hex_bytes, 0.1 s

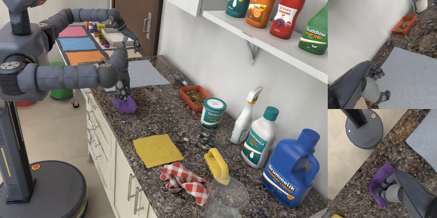R -105 728 1118, 42 53 -74, -26 85 46, 0, tips 16 40 126, 22 54 127, 2 48 126, -13 47 121, -28 49 109. L -126 643 1541, 0 100 0, -100 0 -6, 45, tips 15 -17 124, 21 -76 125, 4 -77 125, -13 -77 122, -28 -78 109. Base. Camera 1509, 7 56 82, 99 -12 0

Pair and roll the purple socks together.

8068347EB81A7D87EEFFF800800800800800800800800800800800800800800800800800800800800800897800800800800800800800800800800800800800800800800800800
